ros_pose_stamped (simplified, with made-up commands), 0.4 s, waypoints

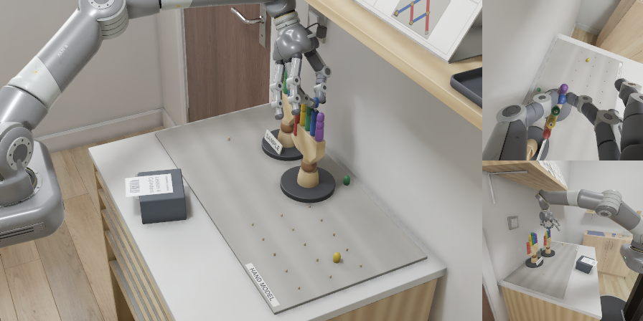R 781 -11 284, 16 -56 -82, -93 -35 6, 9, tips 0 -18 175, 30 95 176, 0 14 178, -30 95 176. Base. Camera 100 -1262 1127, 30 75 -59, 93 -37 0
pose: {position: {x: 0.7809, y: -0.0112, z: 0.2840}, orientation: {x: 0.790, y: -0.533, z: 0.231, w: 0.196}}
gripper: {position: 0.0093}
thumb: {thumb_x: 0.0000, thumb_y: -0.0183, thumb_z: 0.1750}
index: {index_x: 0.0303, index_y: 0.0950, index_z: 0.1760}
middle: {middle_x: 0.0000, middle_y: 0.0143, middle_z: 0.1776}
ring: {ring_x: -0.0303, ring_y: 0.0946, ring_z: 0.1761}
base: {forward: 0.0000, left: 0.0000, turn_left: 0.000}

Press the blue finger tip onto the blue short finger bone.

pose: {position: {x: 0.7832, y: -0.0110, z: 0.2814}, orientation: {x: 0.791, y: -0.532, z: 0.232, w: 0.194}}
gripper: {position: 0.0000}
thumb: {thumb_x: 0.0000, thumb_y: 0.0072, thumb_z: 0.1620}
index: {index_x: 0.0303, index_y: 0.0949, index_z: 0.1760}
middle: {middle_x: 0.0000, middle_y: -0.0252, middle_z: 0.1531}
ring: {ring_x: -0.0303, ring_y: 0.0944, ring_z: 0.1762}
base: {forward: 0.0002, left: 0.0000, turn_left: 0.000}
